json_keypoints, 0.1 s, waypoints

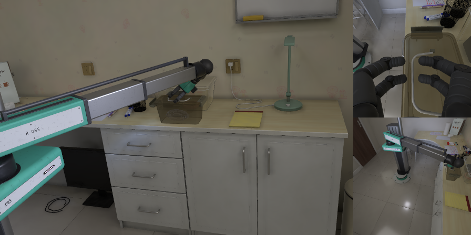R 339 887 142, -75 0 -66, -1 100 0, 21, tips 18 -18 131, 18 18 130, -18 18 130, -18 -18 130. Camera 924 -694 695, -32 88 -36, 95 30 -10
{"arm": {"points": [428.8, 887.7, 221.4, 338.9, 866.9, 142.1, 338.6, 907.4, 142.1], "thumb": [18.4, -18.2, 130.7], "index": [18.4, 18.3, 130.4], "middle": [-18.4, 18.3, 130.4], "ring": [-18.4, -17.9, 130.4]}}

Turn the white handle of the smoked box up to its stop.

{"arm": {"points": [429.3, 887.4, 217.3, 339.0, 866.9, 138.4, 338.7, 907.4, 138.5], "thumb": [18.4, -18.1, 130.7], "index": [18.4, 18.2, 130.9], "middle": [-18.4, 18.2, 130.9], "ring": [-18.4, -18.2, 130.9]}}
